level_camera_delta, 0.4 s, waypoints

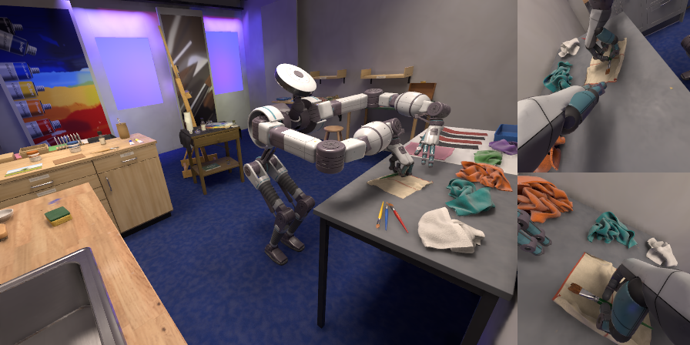R 681 577 1128, -6 98 21, 35 21 -91, 0, tips 24 43 133, 27 70 135, 9 54 81. L 916 543 1277, 12 97 21, 48 -24 85, 35, tips 73 -128 92, 38 -177 119, 6 -189 126. Base. Camera 1407, -3 41 91, 100 8 0

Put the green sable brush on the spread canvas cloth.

R500502500500500500500t501503499i500496498m500500500 L500500500500500500499t500500500i500500501m500500500
